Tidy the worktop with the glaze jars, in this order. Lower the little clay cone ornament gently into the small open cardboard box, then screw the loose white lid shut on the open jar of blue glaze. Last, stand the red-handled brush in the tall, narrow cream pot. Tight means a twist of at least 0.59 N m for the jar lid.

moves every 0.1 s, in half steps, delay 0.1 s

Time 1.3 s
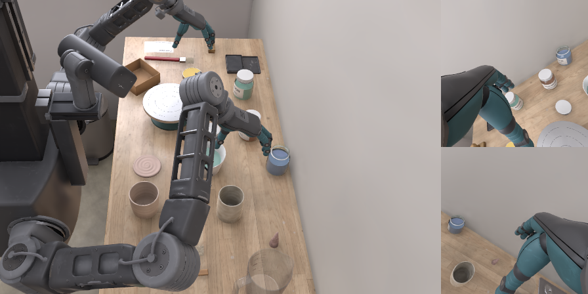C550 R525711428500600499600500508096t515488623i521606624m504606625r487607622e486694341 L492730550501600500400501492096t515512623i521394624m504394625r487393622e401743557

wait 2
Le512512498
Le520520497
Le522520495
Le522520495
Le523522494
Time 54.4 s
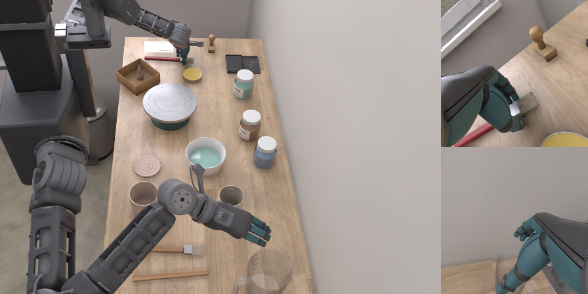C550 R531743390540588526584475452091t515494625i521600626m504600625r487600622e427737330 L480810629500600500502500400028t515476624i521433625m504434625r488433622e394734613

Lt500493500i500505500m501500500r500506500
Lt501496499i500502499m501502499r500505500
Lt501487496i500506497m500504498
Lt502479493i500511496m500508497
Lt502476492i500512496r500503499
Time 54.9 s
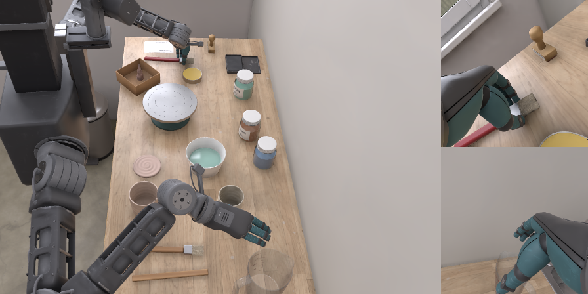C550 R531743390540588526584475452091t515494625i521600626m504600625r487600622e427737330 L480810629500600500502500400024t515474624i521436625m504436625r488440622e394734613

L500500500i500513496m500508497r500504498
L500488500
L500472500
L500452500
L499440496500502500500
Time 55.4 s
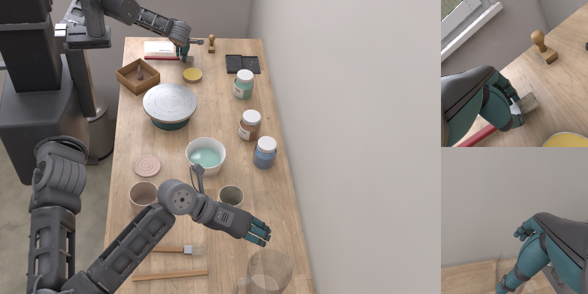C550 R531743390540588526584475452091t515494625i521600626m504600625r487600622e427737330 L480804629500600500502500400023t516474624i522436625m503436625r487441621e393733614

L505430475495508496500
L509428448489514495500
L512434427486520493500
L516444415483524489500
L518450411482526488500
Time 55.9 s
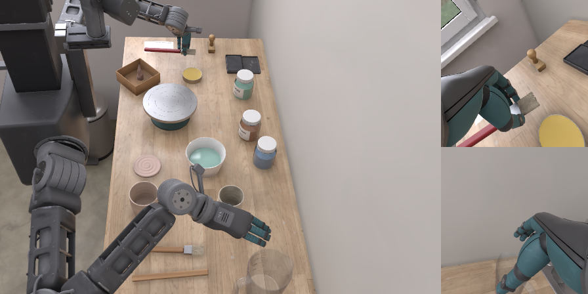C550 R531743390540588526584475452091t515494625i521600626m504600625r487600622e427737330 L483786614506599490487491401023t516474624i522436625m503436625r487441621e388730613

L519452409481526489500
L518454407481526489500t500477493i499514496m501507498
L519456406481526489500
L521462405481526489500
L520466403481526489500
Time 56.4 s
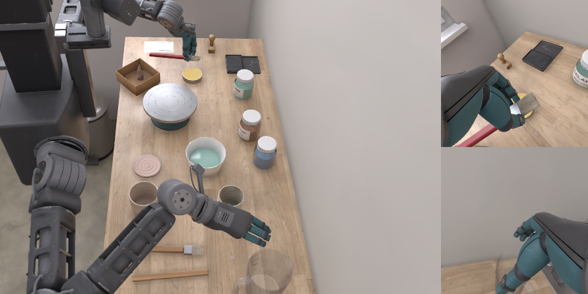C550 R531743390540588526584475452091t515494625i521600626m504600625r487600622e427737330 L488774588512595471462477410023t516474624i521436626m504436626r487441621e389729613

L521470402482526488500
L520474400483526489500
Re502500499 L520478400482526490500e533498500
L522478399481526489500e536496500
L522478399481526489500t499477493r501502499e539498498
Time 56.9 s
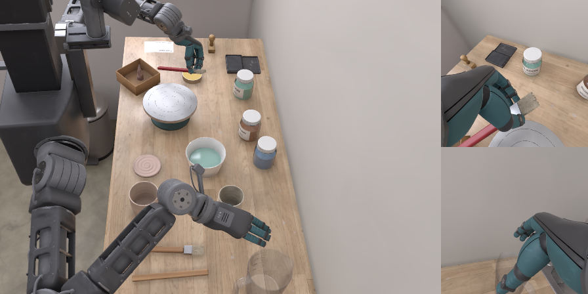C550 R531743390540588526584475452091t515494625i521600626m504600625r487600622e427737330 L494767560512587453439469427023t516474624i521436626m504436626r487441621e397729614

L522482399481526489500
L524480398481526489500
L522480399482526488500
L522480399482526488500
L522480399481526489500e559504487
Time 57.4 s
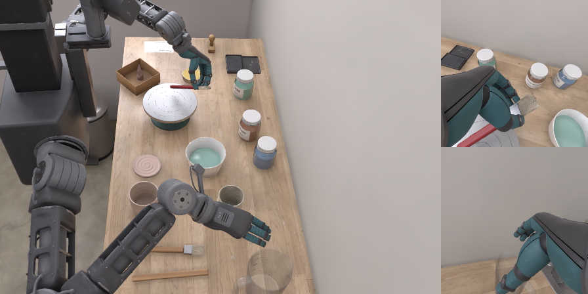C550 R531743390540588526584475452091t515494625i521600626m504600625r487600622e427737330 L500761531507577437420466450023t515474624i521437625m504436626r488441621e412730612

L524480398481526489500
L524478398482524488500
L524480398482524488500
L524480398481526489500
L524480398481526489500e569512464
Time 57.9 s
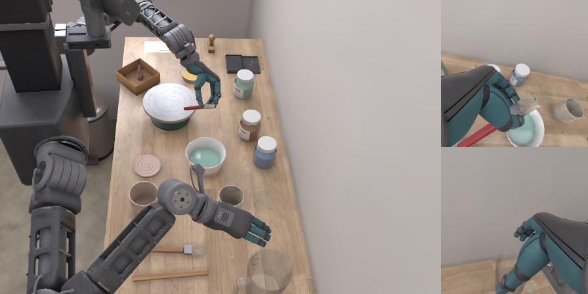C550 R531743390540588526584475452091t515494625i521600626m504600625r487600622e427737330 L506755503498565424408469476023t515474624i521437625m504436626r488441621e430733605

L524480398481526489500e569510459
L523480396482526488500e568514455
L523480396482524488500e568520448
L523478396481524489500e565520445
L523480396481526489500e565520435
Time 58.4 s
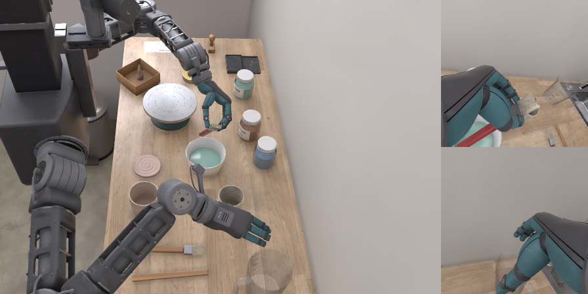C550 R531743390540588526584475452091t515494625i521600626m504600625r487600622e427737330 L512749474485552416403477504023t515474624i521437625m504436626r488441621e449737592

L524480395481526489500e562524430
L525480397481526489500e559522425
L523480396481524489500t501477493m500508497r500501500
L523480396482524488500
L521480402483524489500
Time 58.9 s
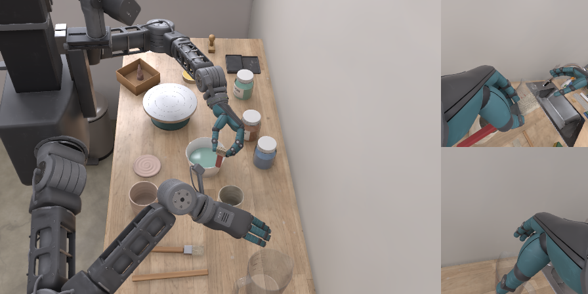C550 R531743390540588526584475452091t515494625i521600626m504600625r487600622e427737330 L518743446469540414405491530023t515474624i521437625m504436626r488440622e465744571

L519482413485522491500
L515486435487516492500
L510492457491510494500
L506496479
hold
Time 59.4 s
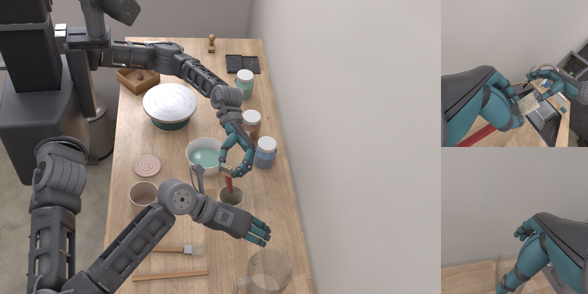C550 R531743390540588526584475452091t515494625i521600626m504600625r487600622e427737330 L521740430460534415410500543023t515474624i521437625m504436626r488440622e470750554

L500498500
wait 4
L501500502
hold
hold
hold
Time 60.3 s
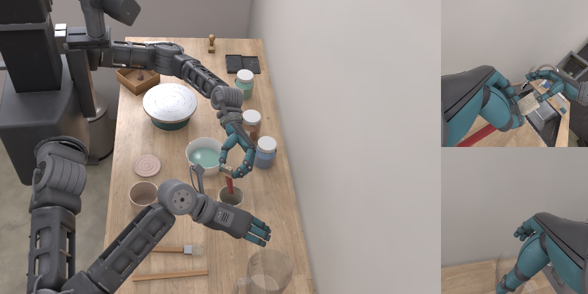C550 R531743390540588526584475452091t515494625i521600626m504600625r487600622e427737330 L522740431460534415410500543023t515474624i521437625m504436626r488440622e470750554

L499520506502502496500
L498542508503502493500
L498558508e489524509
L499564506502500499500
L503566505502500499500
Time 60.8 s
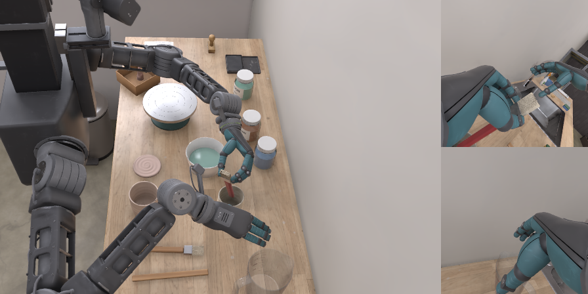C550 R531743390540588526584475452091t515494625i521600626m504600625r487600622e427737330 L521751432460537416410502543023t515474624i521437625m504436626r488440622e468755556

L502568503t502477493r500502499
L502566503
L502560503
R500500500 L501542502
L500526500
